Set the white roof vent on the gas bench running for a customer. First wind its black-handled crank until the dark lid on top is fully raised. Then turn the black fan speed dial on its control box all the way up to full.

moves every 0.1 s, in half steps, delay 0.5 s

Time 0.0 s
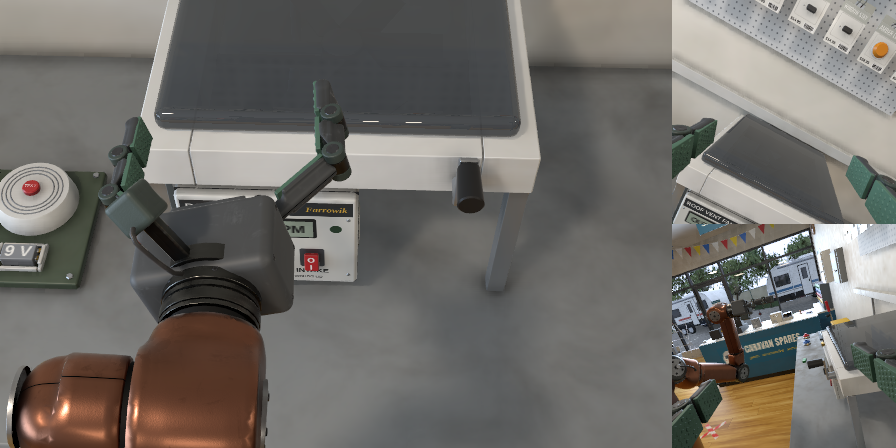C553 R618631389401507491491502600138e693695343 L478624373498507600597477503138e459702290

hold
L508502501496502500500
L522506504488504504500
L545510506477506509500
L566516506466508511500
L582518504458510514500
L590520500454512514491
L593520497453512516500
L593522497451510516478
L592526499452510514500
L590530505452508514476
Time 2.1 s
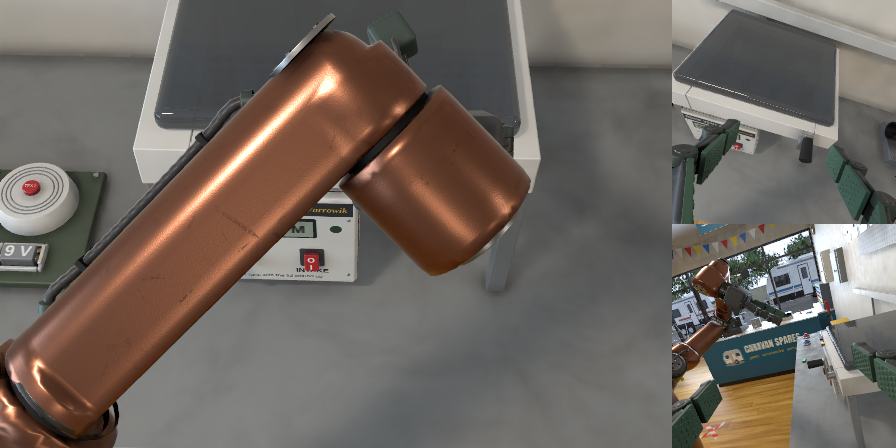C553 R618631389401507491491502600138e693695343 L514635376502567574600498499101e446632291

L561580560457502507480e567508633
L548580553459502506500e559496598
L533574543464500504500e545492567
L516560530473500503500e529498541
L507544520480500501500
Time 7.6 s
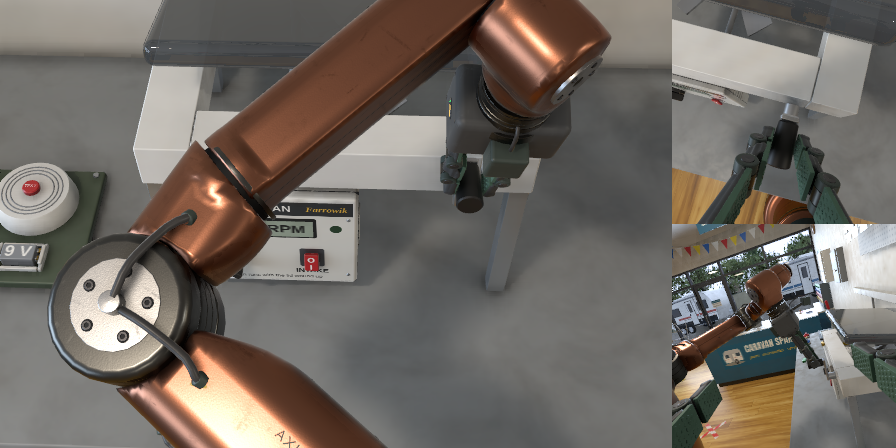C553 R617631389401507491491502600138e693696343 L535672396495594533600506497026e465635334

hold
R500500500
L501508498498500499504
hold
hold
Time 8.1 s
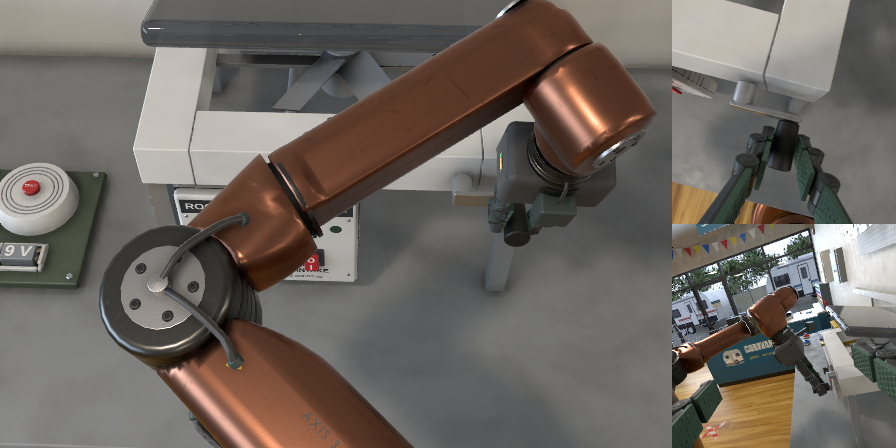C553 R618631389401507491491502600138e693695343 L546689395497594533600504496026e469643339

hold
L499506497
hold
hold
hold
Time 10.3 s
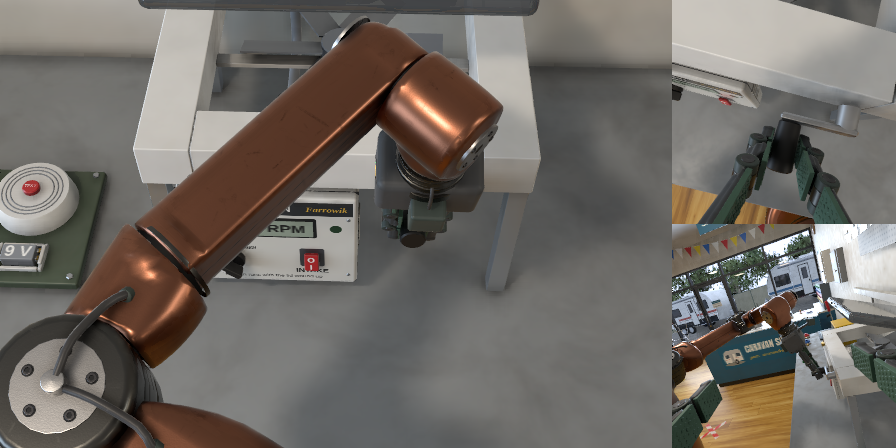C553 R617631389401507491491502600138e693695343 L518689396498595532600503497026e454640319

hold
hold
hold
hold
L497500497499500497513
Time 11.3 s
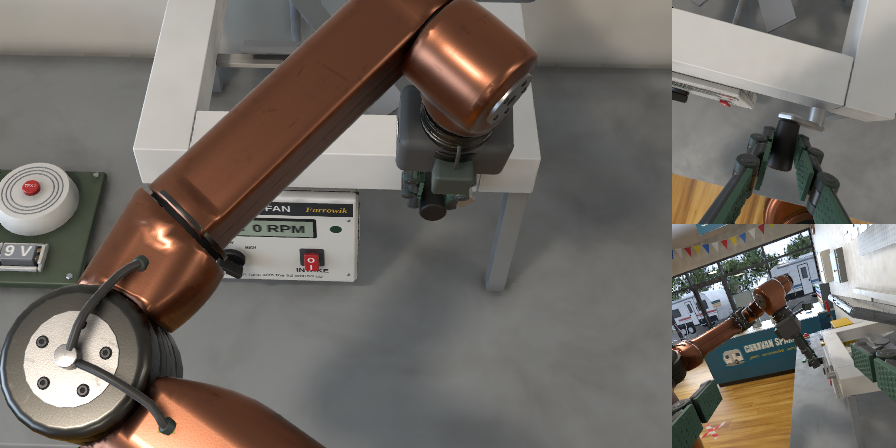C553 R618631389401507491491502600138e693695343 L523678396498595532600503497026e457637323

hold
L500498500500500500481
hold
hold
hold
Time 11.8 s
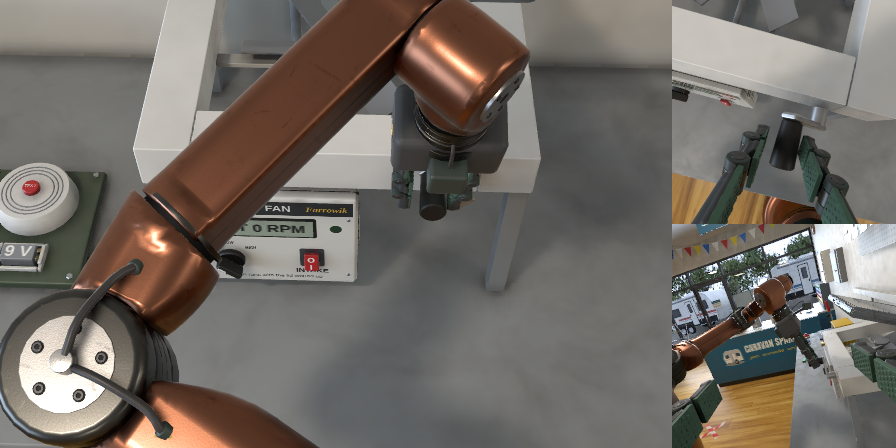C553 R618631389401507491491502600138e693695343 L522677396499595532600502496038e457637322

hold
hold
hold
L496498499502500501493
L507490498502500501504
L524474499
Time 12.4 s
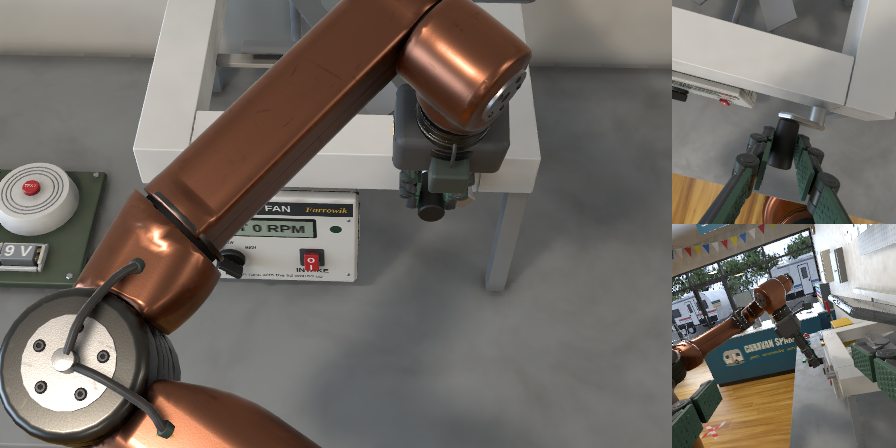C553 R618631389401507491491502600138e693695343 L523677396499595532600502496026e457637322

L548462497
L579460496
L603476494
L612510493
L600552496498502493490
L585588496
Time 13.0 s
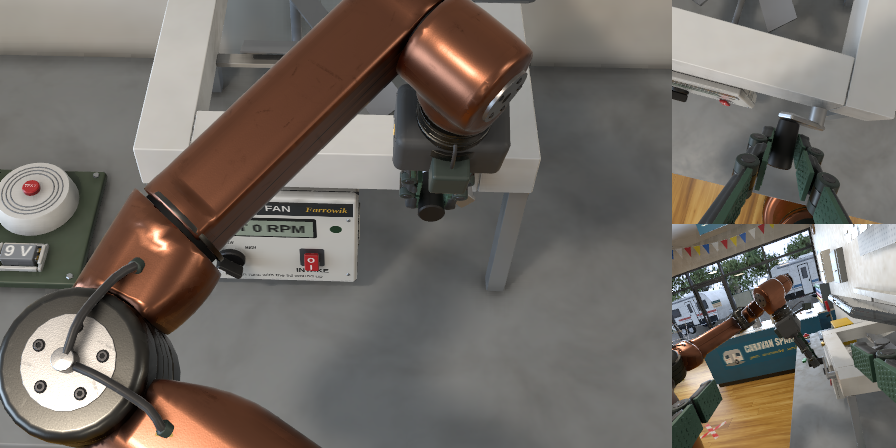C553 R618631389401507491491502600138e693695343 L523677396499595532600503497025e457637323

L556612498498500493500
L524628499500500496504
L494634500
L461626500497500497500
L434602500497500497490
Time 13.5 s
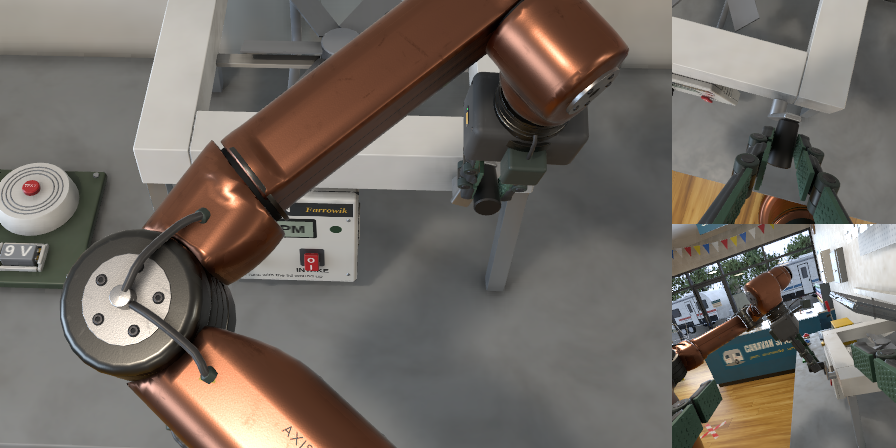C553 R618631389401507491491502600138e693695343 L538674395496594533600505497026e467637336

R498498499 L411576502
L399540502
L390506503
L390468501
L403426501
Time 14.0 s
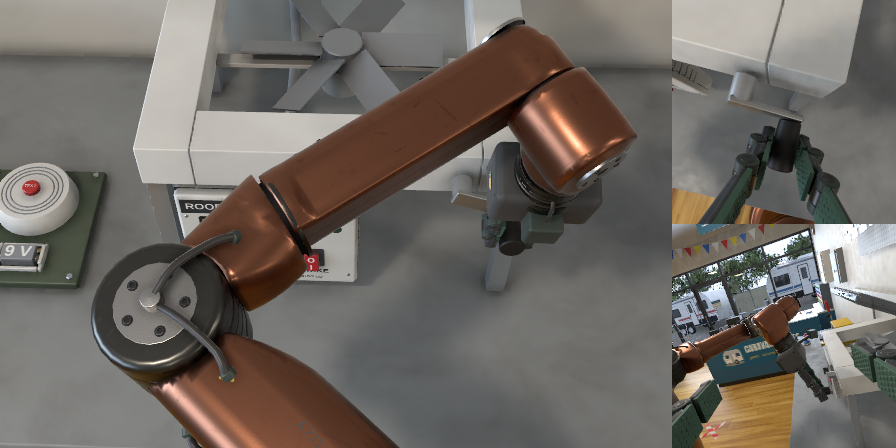C553 R618631389401507491491502600138e693695343 L544696395499594533600502496026e467647337

L430394499
L464374499
L497368497
L525368497e516454519
L545384496
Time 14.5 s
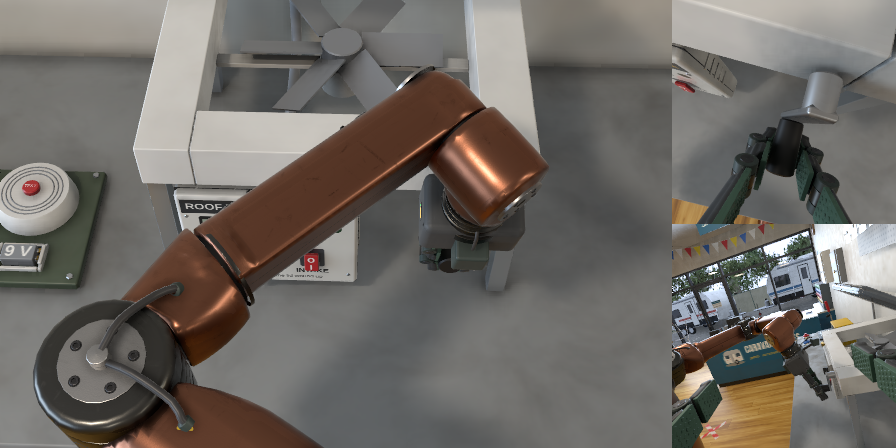C553 R618631389401507491491502600138e693695343 L527705396498594533600503498025e457648324

L566400495
L572422496
L576446497
L565468497503500499504
L562482496
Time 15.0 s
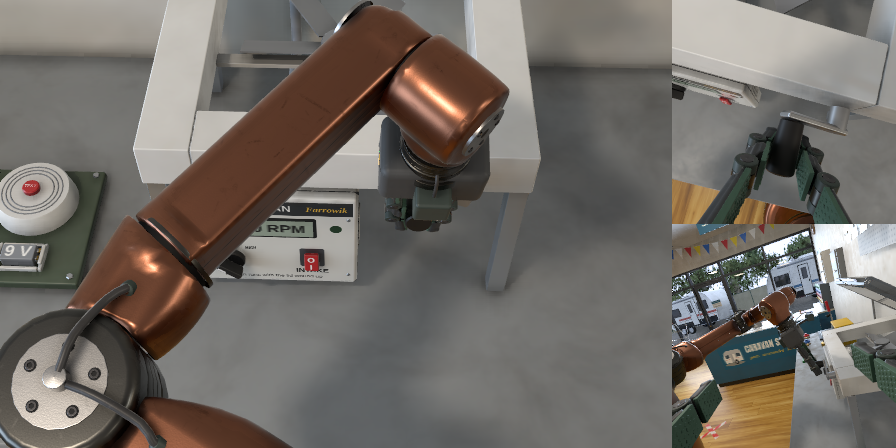C553 R618631389401507491491502600138e693695343 L520685396498595532600503497025e455639320

R506500496 L546490496
L531494497
hold
hold
hold
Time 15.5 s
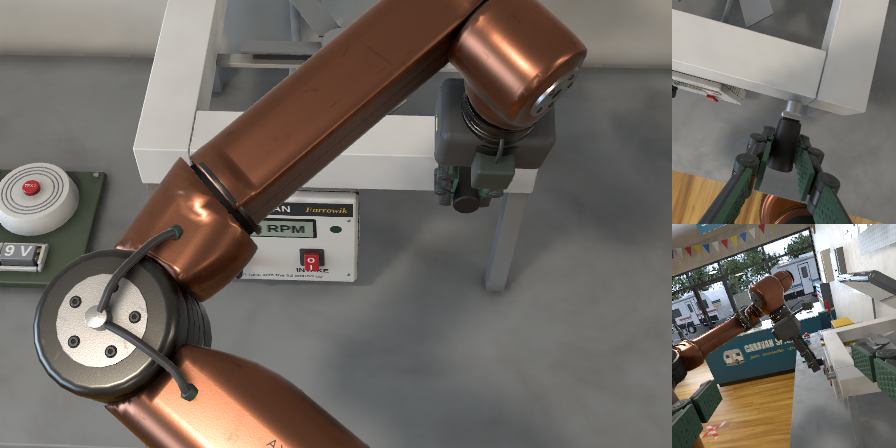C553 R617631389401507491491502600138e693695343 L532675395498595532600503497026e463636331

hold
hold
hold
L511494498500500496540
L509496499500500496540
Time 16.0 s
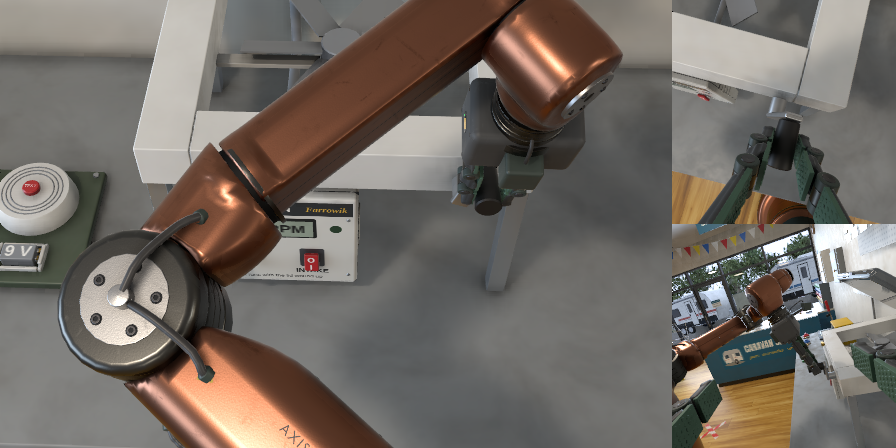C553 R617631389401507491491502600138e693695343 L537675395497595532600504497025e466636334

L503500499500500496538
L495504496
R498498499 L491504479501500496500
L492504459505498493500
L488504436513494483500
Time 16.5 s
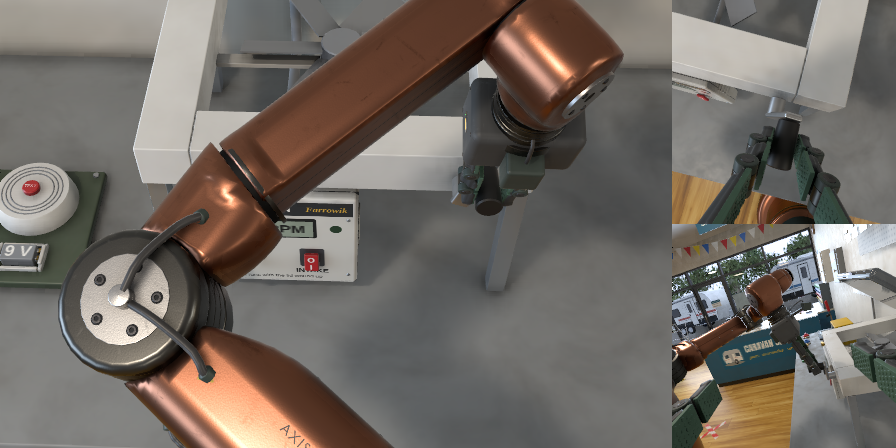C553 R617631389401507491491502600138e693695343 L537675395498595533600504496030e466636334

L482508425521490474500
L465514424526488465500
L450520434529486464500
R498500499 L440524449527486463500
L439524464526486465500
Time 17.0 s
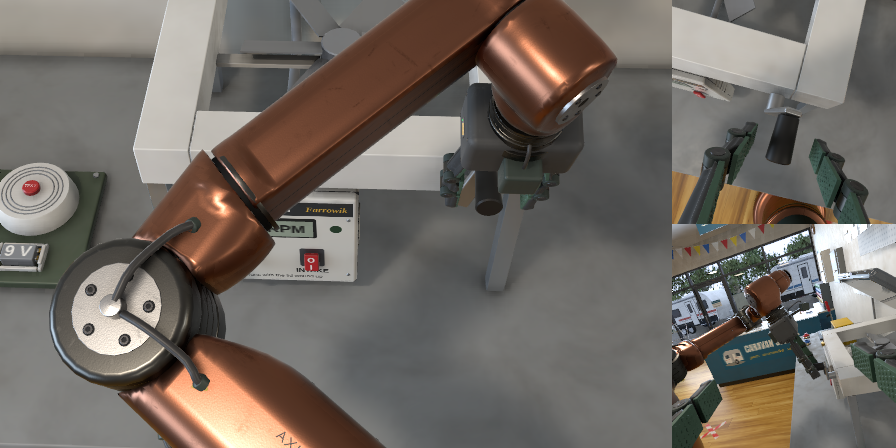C553 R618631389401507491491502600138e693695343 L537675393500594533600501497068e463636332

L434524477528486466500e524340291
L428524485528484466500e549348326
L420524495531482465500e553384366
L415526499531480465500e540432402
L421526504528480472500e521474435
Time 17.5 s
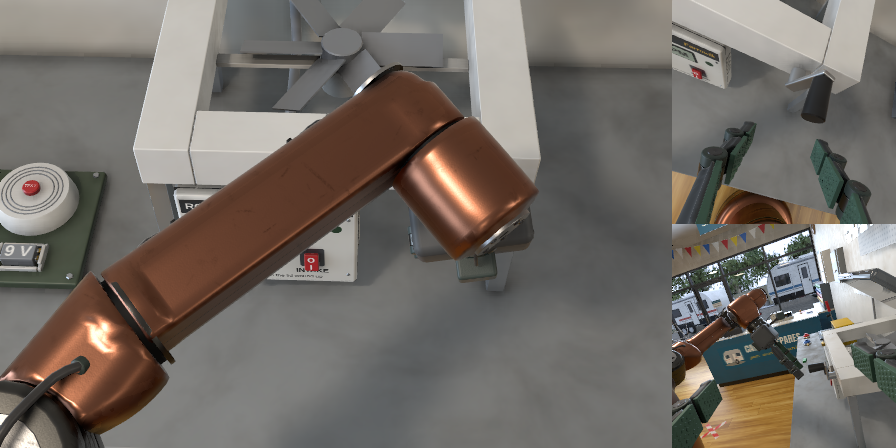C553 R618631389401507491491502600138e693695343 L530678379516585550598480504068e448630299

L434522505523482479500e503504458
L449520504518486486500e492522471
L456518503516488487500e485538471
L459518501515490489495e480554469
L458522503515490489500e477566465
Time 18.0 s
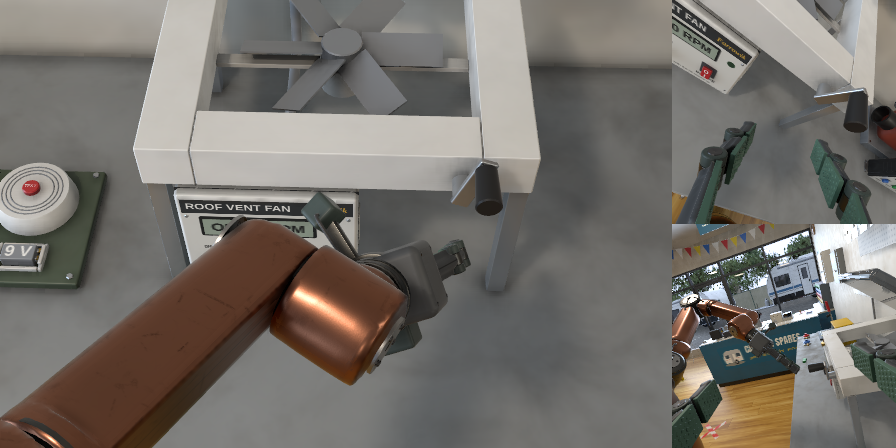C553 R618631389401507491491502600138e693695343 L516684376528569567589456507068e454604265

L458526503514490490500e478570468
L460532504512490490500e483558476
L461532502512490490500
L455534504515488489496
L438552506520484486500
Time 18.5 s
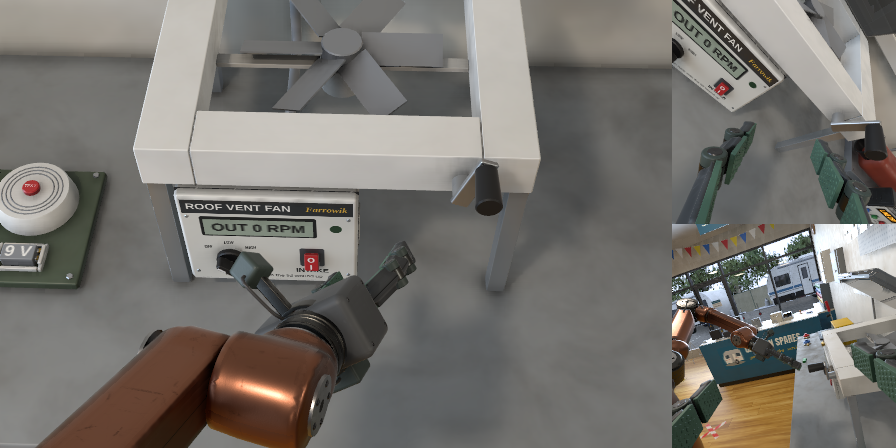C553 R618631389401507491491502600138e693695343 L505688377529555578582444509067e453608257

L417570511525480484495
L400588515532476484500
L395594518534476485495
L395598522537476488500
L400598526536476490496e486582655
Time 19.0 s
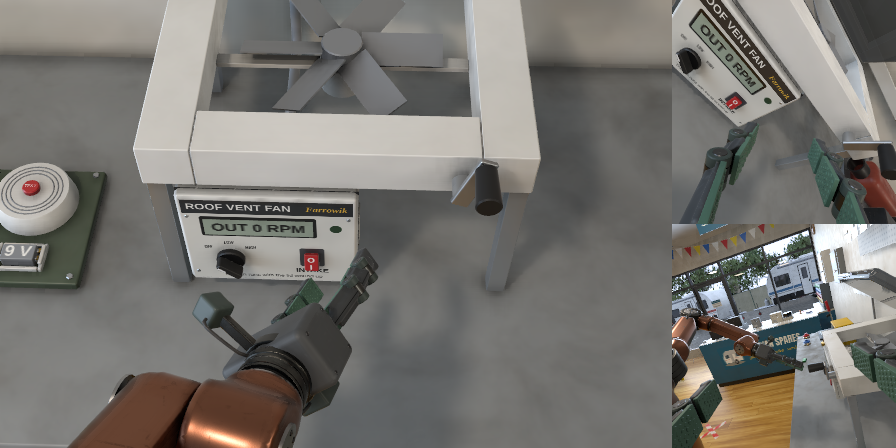C553 R618631389401507491491502600138e693695343 L497694378527545585577437509059e449619254

L415590532533476493500e493600641
L428576537531478492500e499604615
L448558540526482493500
L468534539521486495500
L487518529
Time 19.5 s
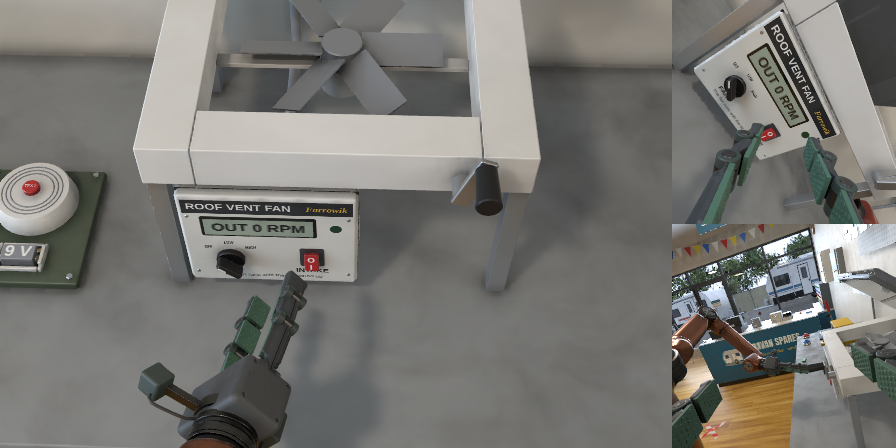C553 R618631389401507491491502600138e693695343 L479710382518523596568427505050e446623273

hold
L500500506502496501500
hold
hold
hold
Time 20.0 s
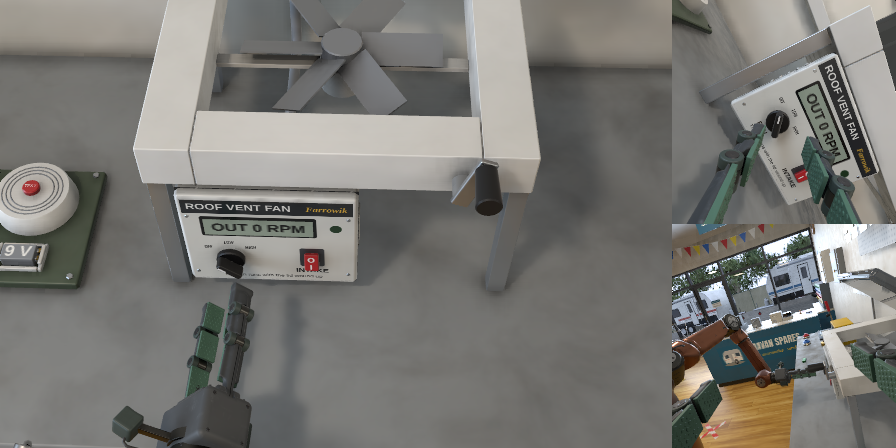C553 R618631389401507491491502600138e693695343 L465724389507502600564423497046e445641296

L503502520500500500489
L506506541500500500480
L506506558
L505504560
L503502544
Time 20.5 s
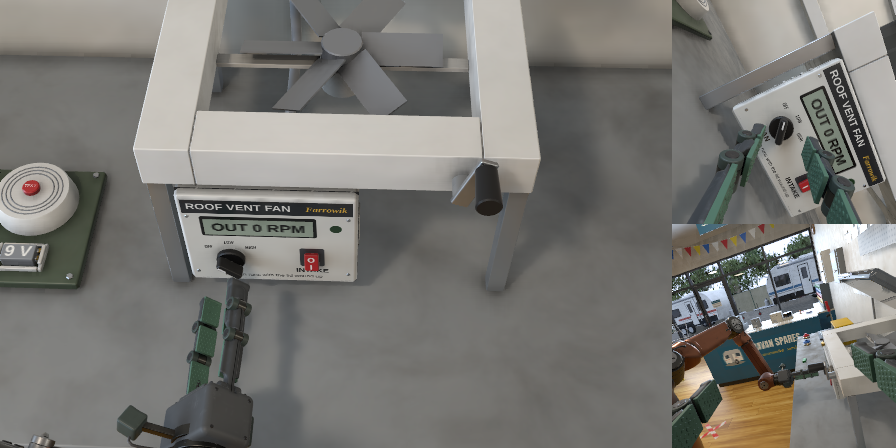C553 R618631389401507491491502600138e693695343 L464725391504500600564423497046e446644299

hold
hold
L502498501498500499474
hold
hold
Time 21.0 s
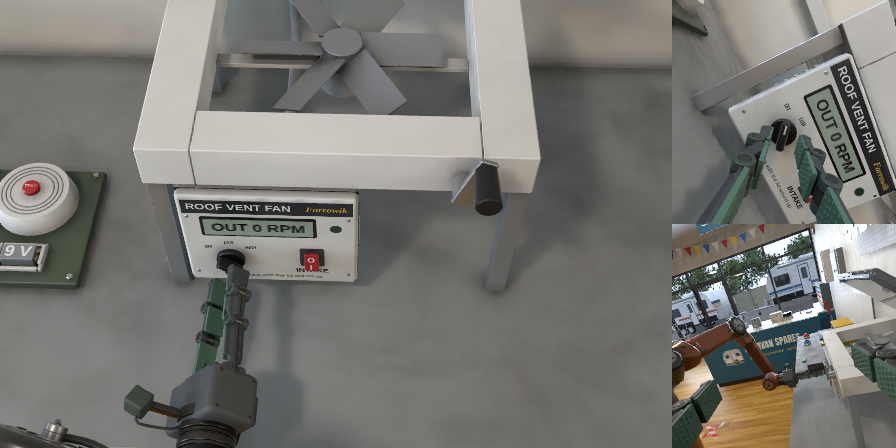C553 R618631389401507491491502600138e693695343 L465726398504500600564423497026e447646302

hold
hold
hold
hold
hold
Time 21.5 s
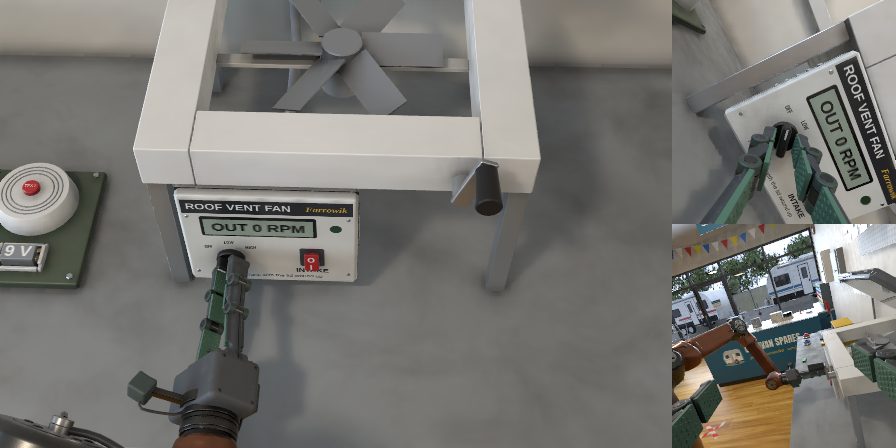C553 R618631389401507491491502600138e693695343 L465726401504500600564423498019e447647303

L501498498500500504500
L501498498503500527500
L501498498503500553500e501498509
L501498498504500585500
L501498498503500608500
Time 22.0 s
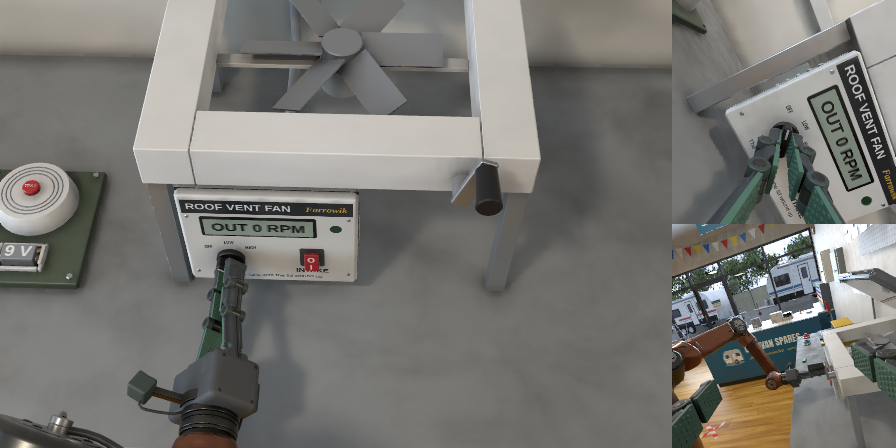C553 R618631389401507491491502600138e693695343 L465727401504501600564423498010e447646303

L503498499506500624500
L503498499506500631500
L503496499505500633500
L503496499506502631500
L503496499504502624500
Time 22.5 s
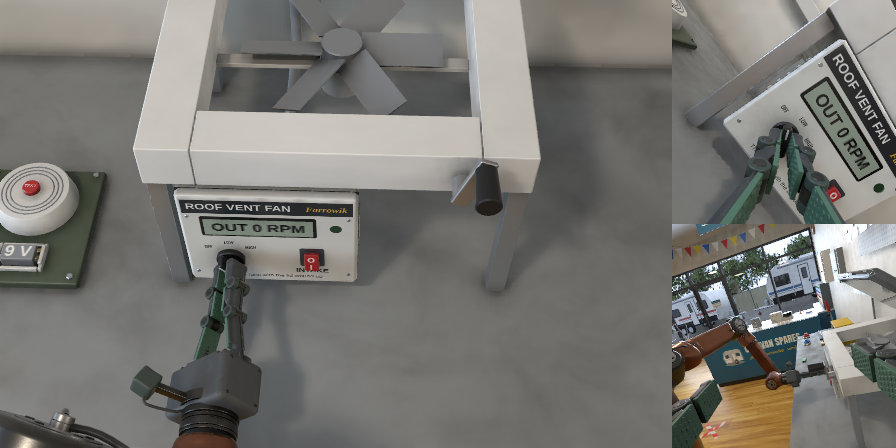C553 R618631389401507491491502600138e693695343 L465727401504501600580440497010e447646304

L503496499504502613500
L503496499503500593500
L503498499503500570500
L503498499501500543500
hold
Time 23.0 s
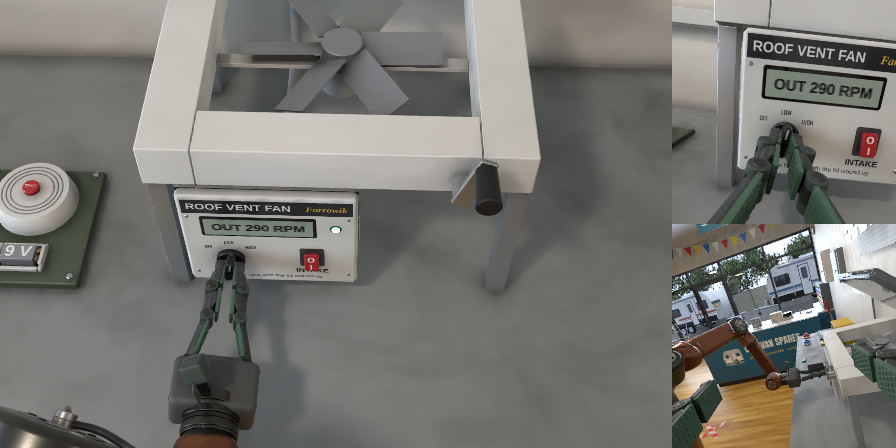C553 R618631389401507491491502600138e693695343 L465727401503500600597525497010e448646304

hold
hold
hold
hold
L503498497500500506525
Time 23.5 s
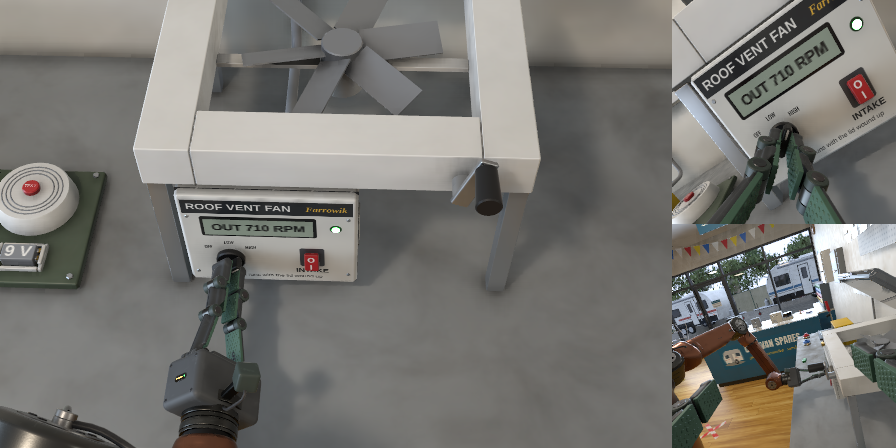C553 R618631389401507491491502600138e693695343 L465727401503500600564577498010e448646305

L504498495500500506540
L502498494
L499500491499500502540
L498500482500500500540
L500498468500500500540
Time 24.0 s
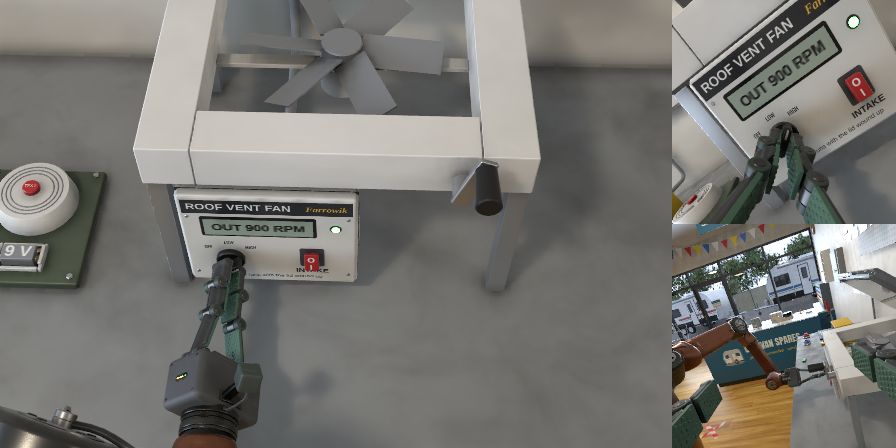C553 R618631389401507491491502600138e693695343 L465727401503500600564577498010e448646305

L498492444500500500540
L496486421500500500540
L497476407500500500540
L498468405502500501540
L498464420502502501540
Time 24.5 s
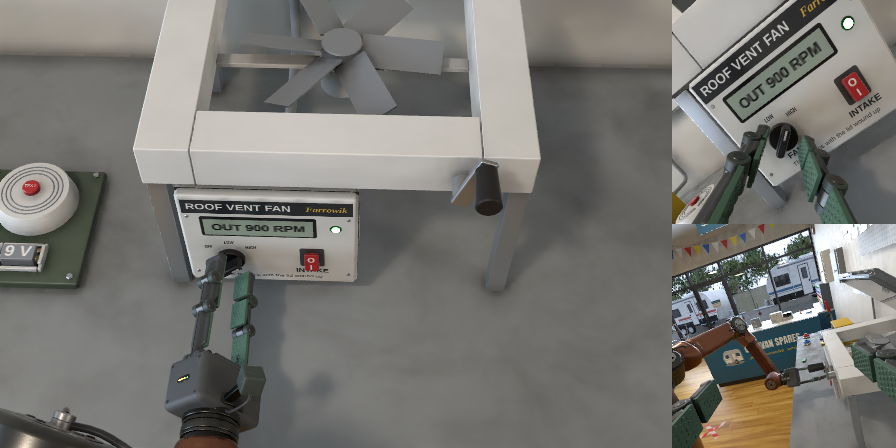C553 R618631389401507491491502600138e693695343 L465726400503500600562579498042e447646304

L499466440502502501540
L500476466500502500540
L500488483500500500534
hold
hold
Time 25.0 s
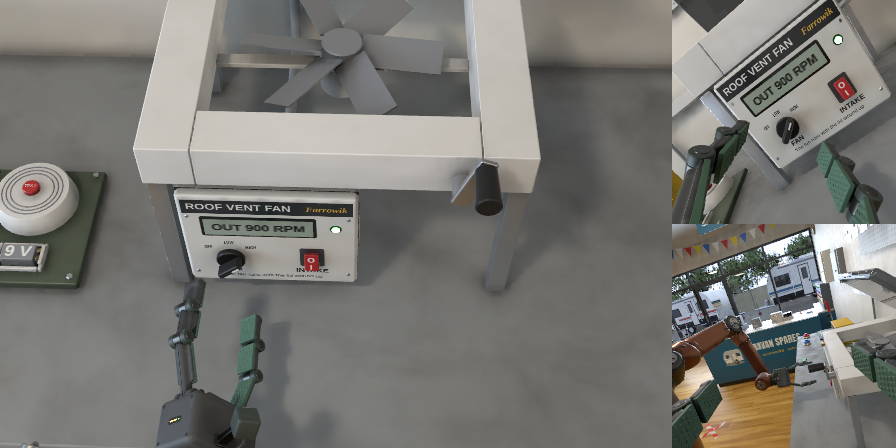C553 R618631389401507491491502600138e693695343 L465723385503501600562579498086e445641295

hold
hold
hold
hold
hold
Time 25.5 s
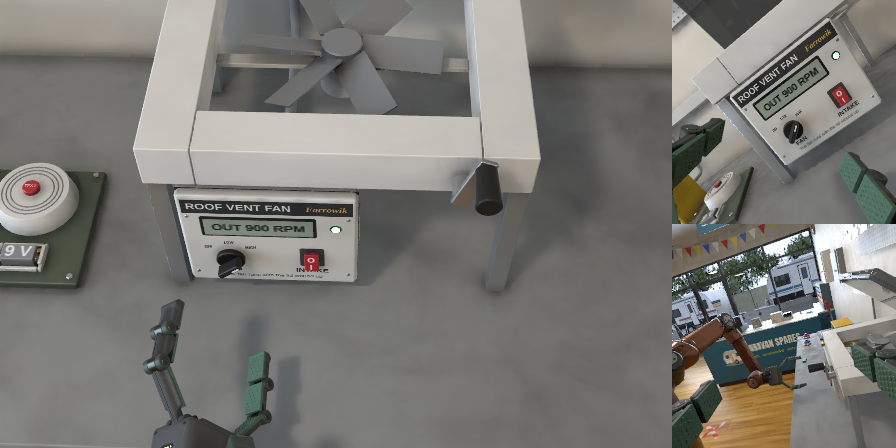C553 R618631389401507491491502600138e693695343 L465719378503500600562579498131e444636289

hold
hold
hold
hold
hold
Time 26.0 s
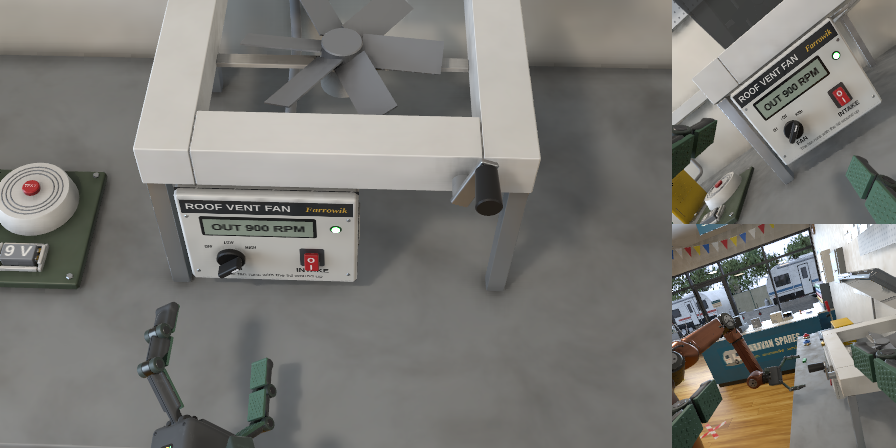C553 R618631389401507491491502600138e693695343 L464719377503500600562579498138e444637289

hold
hold
hold
hold
hold
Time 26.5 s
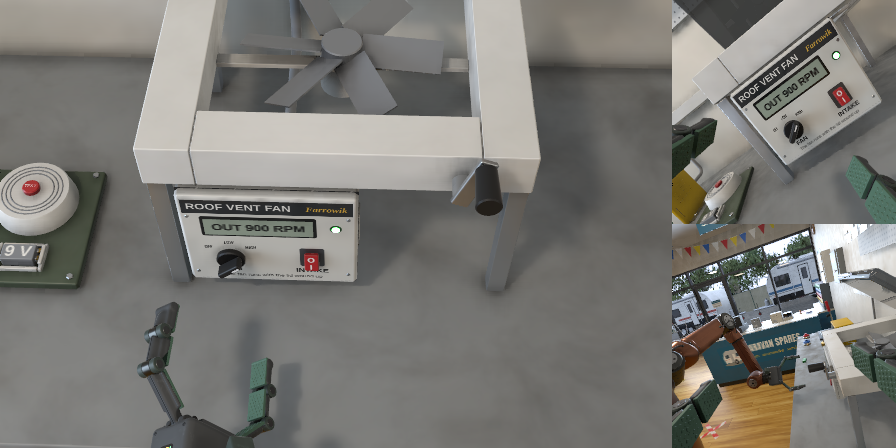C553 R618631389401507491491502600138e693695343 L464719377503500600562579498138e444637289

hold
hold
hold
hold
hold
